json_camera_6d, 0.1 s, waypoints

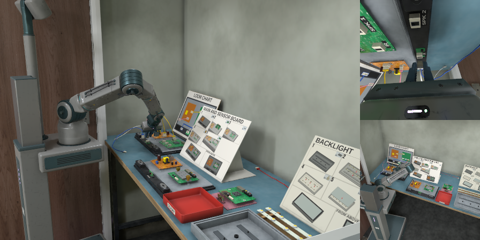R -188 89 1983, -27 58 77, -91 11 -40, 16. Base. Camera 1431, 0 -97 -23
{"arm": {"position": [-0.188, 0.089, 1.983], "rotation": [0.320, 0.809, -0.493, -0.908, 0.113, -0.404], "gripper": 0.016}, "base": [0.000, 0.000, 0.000]}

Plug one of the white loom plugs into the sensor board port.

{"arm": {"position": [-0.187, 0.098, 1.985], "rotation": [0.317, 0.808, -0.496, -0.909, 0.111, -0.401], "gripper": 0.000}, "base": [0.000, 0.000, -0.001]}
